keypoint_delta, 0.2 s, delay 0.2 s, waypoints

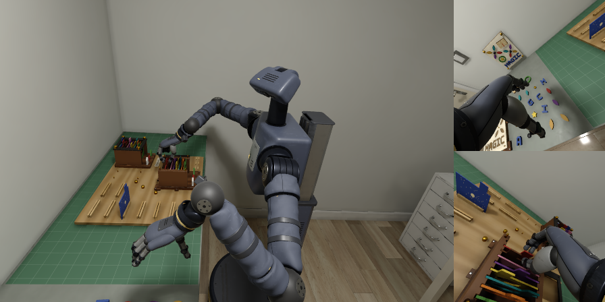R -253 641 1086, -9 100 -1, -100 -9 -1, 15, tips 15 32 125, 23 62 126, 6 62 125, -10 41 64, -22 40 59. L -121 538 442, 0 100 0, 100 0 4, 96, tips 15 12 123, 21 -106 124, 4 -106 125, -13 -107 122, -28 -104 102. Base. Camera 784, 3 46 89, 100 -7 0

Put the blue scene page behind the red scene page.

R496463492495500500504501501t500501499i500499499m500500500r500499501l500500501 L500500500 B500500500
